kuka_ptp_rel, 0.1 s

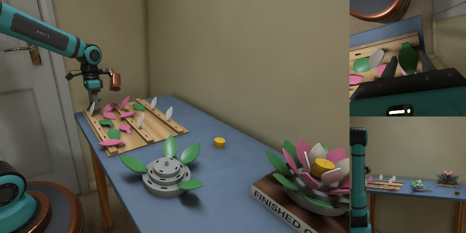R joints -18 -13 129 1 65 22, 457 131 42, -3 0 -100, 8 100 0, 57. Camera 204 -792 406, 56 71 -42, 79 -61 2

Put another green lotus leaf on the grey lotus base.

PTP_REL {A1 0.01, A2 0.14, A3 -0.08, A4 0.02, A5 0.05, A6 -0.01}
GRIP(39.2)
